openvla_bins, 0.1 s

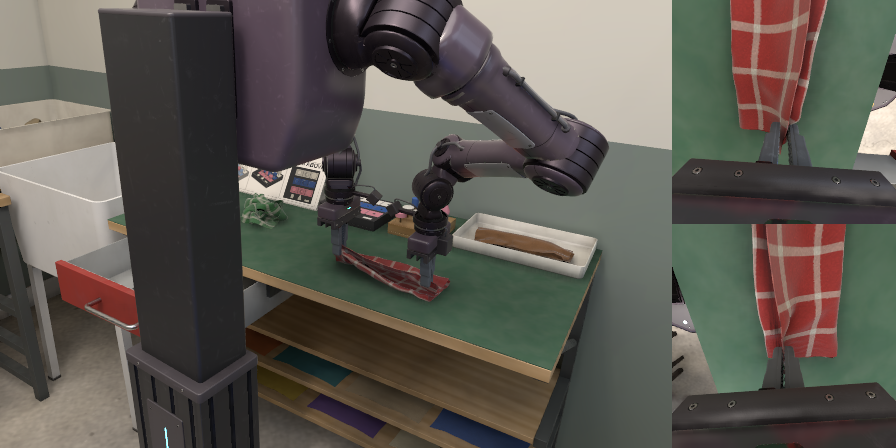R 192 118 1156, 2 89 45, 55 -39 74, 2. L 8 56 1273, 0 91 41, -56 34 -76, 10. Base. Camera 1404, 2 -92 -38

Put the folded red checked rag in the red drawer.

127 130 127 129 128 128 39 127 130 128 128 128 128 13 128 128 128
